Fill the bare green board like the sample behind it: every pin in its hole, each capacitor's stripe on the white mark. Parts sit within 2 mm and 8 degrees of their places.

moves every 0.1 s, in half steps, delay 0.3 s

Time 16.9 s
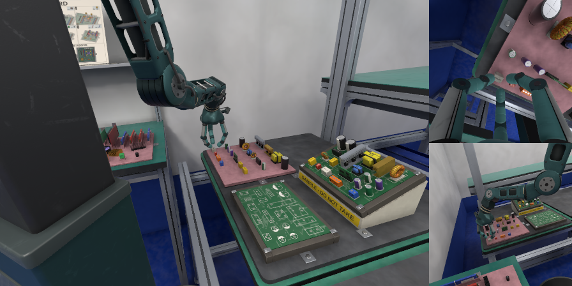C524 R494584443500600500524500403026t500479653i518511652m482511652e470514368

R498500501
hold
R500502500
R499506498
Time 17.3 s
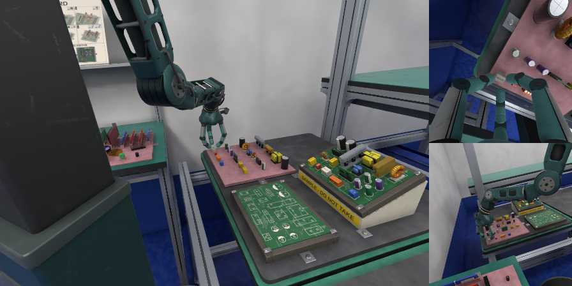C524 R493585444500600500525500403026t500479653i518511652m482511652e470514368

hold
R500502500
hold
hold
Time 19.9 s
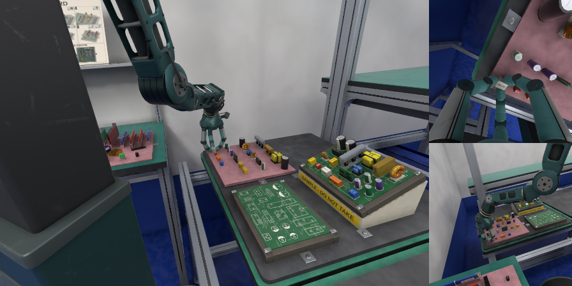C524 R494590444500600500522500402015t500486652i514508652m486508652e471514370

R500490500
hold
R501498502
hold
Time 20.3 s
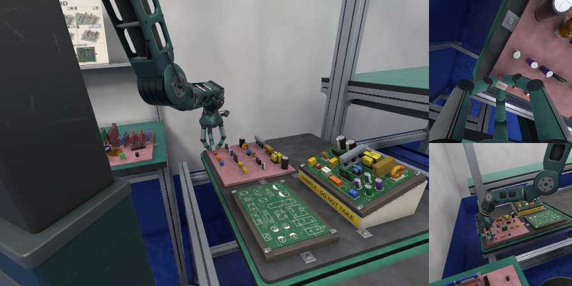C524 R493587444500600500522500402015t500486652i514508652m486508652e470514369

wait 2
R504492494
R504484482
R511474456
R520468429
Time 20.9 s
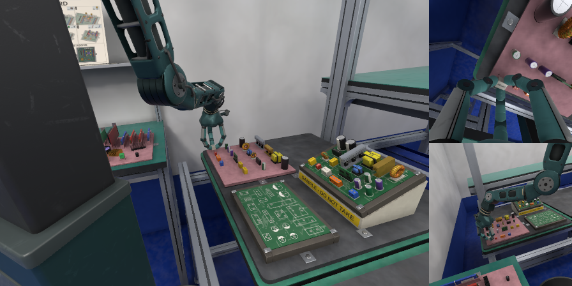C524 R494587444500600500522500402015t500486652i514508652m486508652e470514369

R527476400
R533488380
R534496370498500501500
R536500369
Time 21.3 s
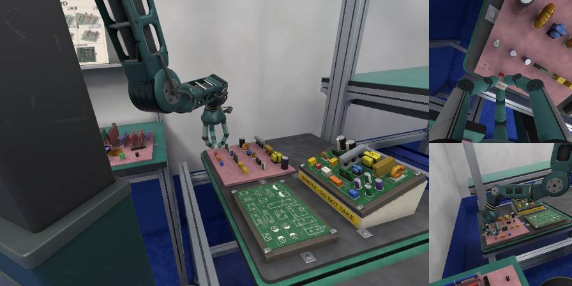C524 R497581433500600500522500402015t500486652i514508652m486508652e468516361

R536502369
R538502368496500500500
R538502368
R539502370
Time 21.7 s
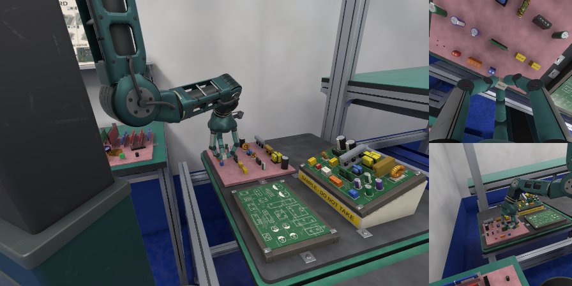C524 R504580405500600500522500402015t500486652i514508652m486508652e459517347

R537504371
R536506373
R531514390
R525520413496500502500
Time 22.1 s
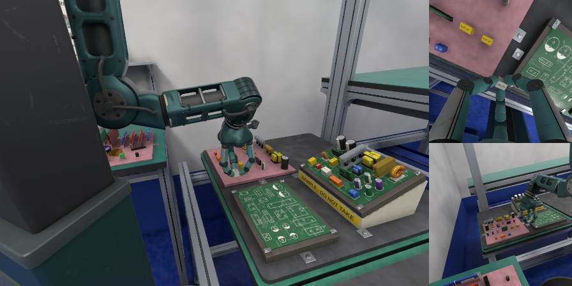C524 R512580378500600500522500402015t500486652i514508652m486508652e452517345

R518518443
R509514470
R503510489
R501508497
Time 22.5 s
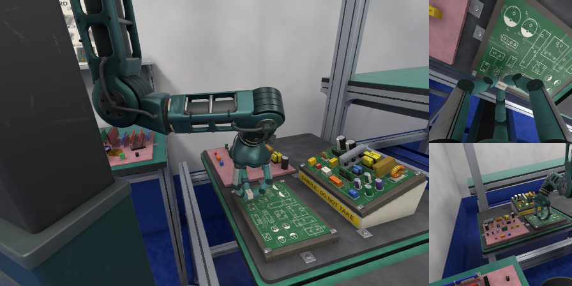C524 R518583356499600499521500402015t500486652i514508652m486508652e456517348

Rt500507497i490495495
R500502500
hold
hold
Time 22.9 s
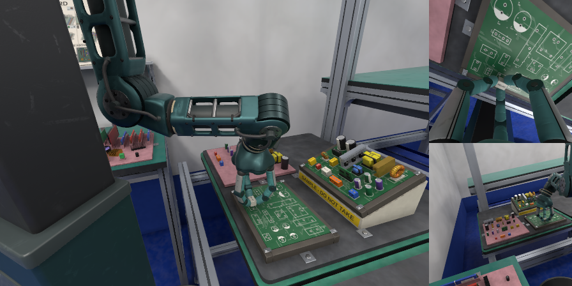C524 R518585354499600498522499402015t500486652i514508652m486508652e458517348

hold
R503502501499500503500
R503504501
R503504501499500503500
R502504499
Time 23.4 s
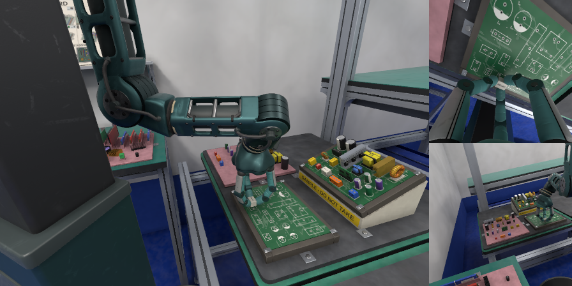C524 R519585354499600498522499402015t500486652i514508652m486508652e458517348

R500506500i490496496m512494494
Ri490496496m512494494
R500502500i490496495m512494494
Ri489495495m512494494
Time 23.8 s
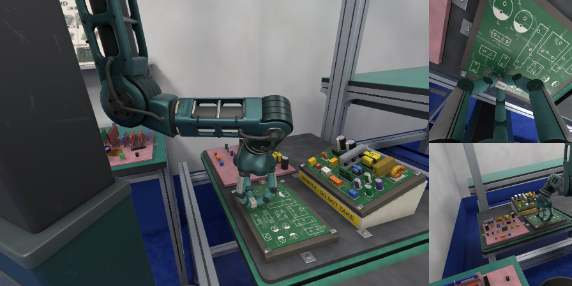C524 R519586354497600498522498402015t500486652i514508652m486508652e460517348

Ri489495495m512494494
Ri489495495m512494494
Ri489496495m512494494
R500504500i489496495m512494494
R500506500t500505498i492497496m509496495
Rt500502500i497499499m503498499
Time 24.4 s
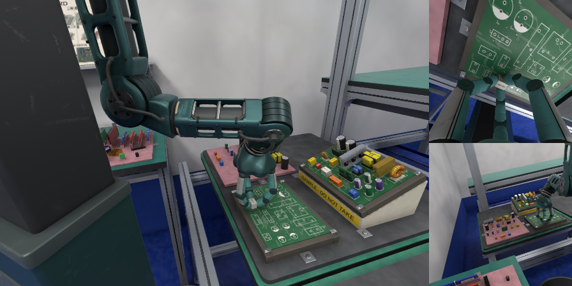C524 R519587354497600498522498402015t500486652i514508652m486508652e460517348

Rt500499500i501500500m499500500
Rt500499500i501501500
Rt500498500i502501500m499501500
Rt500498500i502501500m498501500
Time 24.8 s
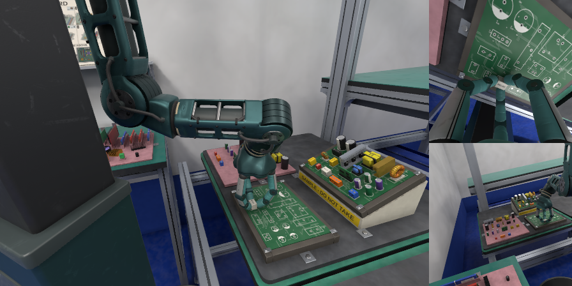C524 R519587354497600498522498402016t500485653i514508652m485508652e460517348

Rt500496500i504502500m496502500
hold
Rt500497500i502501500m498501500
Rt500498500
hold
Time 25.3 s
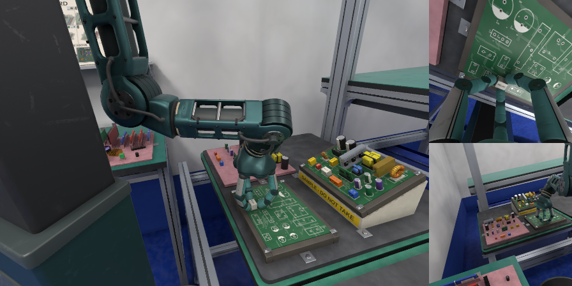C524 R519587354497600498522498402024t500481652i518510652m482510653e460517348

Rt500499500
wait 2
R498494501
R499486503
R503474510500496500500
R507466521500494500500t500501500m501499500
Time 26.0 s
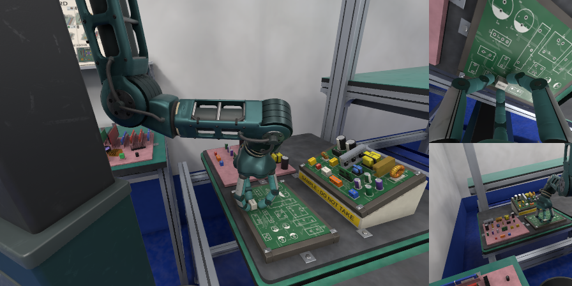C524 R519587354497600498522498402027t500478652i519511652m481511653e460517348

R513470547502488499500i499500500
R520480573502480499500
R525490597502472499500
R529498613502468499500
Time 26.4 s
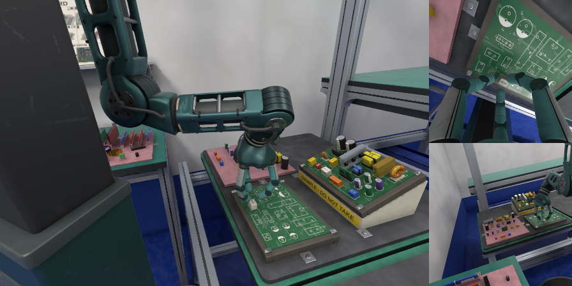C524 R520582358497600498525498403027t500479652i519511652m481511653e460517348

R530500620504468500500
R531500621504468500500
R530502620504468498500
R527506614504468498500
